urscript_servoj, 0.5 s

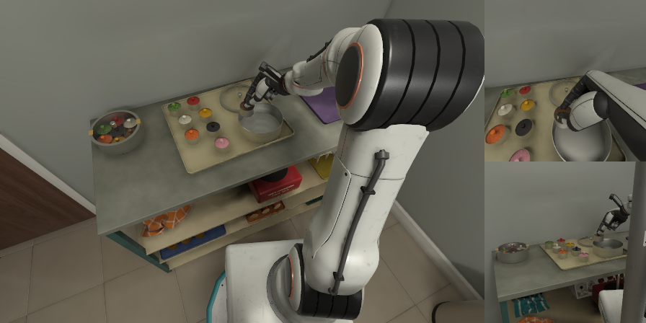R joints 8 17 114 -96 -33 137, 683 77 137, 7 57 -82, 99 -14 -1, 0, tips 22 52 176, 23 80 178, 10 64 89, -14 61 80, -31 59 73. Torso joints 461. Camera 13 151 716, 56 -4 -82, -8 -100 0
servoj([0.1447, 0.2887, 1.9906, -1.6733, -0.5780, 2.3948])
rq_move(255)
set_thumb([0.022, 0.052, 0.176])
set_index([0.023, 0.080, 0.178])
set_middle([0.010, 0.064, 0.089])
set_ring([-0.014, 0.061, 0.080])
set_little([-0.031, 0.059, 0.073])
set_torso([0.461])

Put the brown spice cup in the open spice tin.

servoj([0.1367, 0.3095, 2.0109, -1.5969, -0.5506, 2.2987])
set_thumb([0.023, 0.062, 0.173])
set_index([0.024, 0.070, 0.174])
set_middle([0.009, 0.064, 0.089])
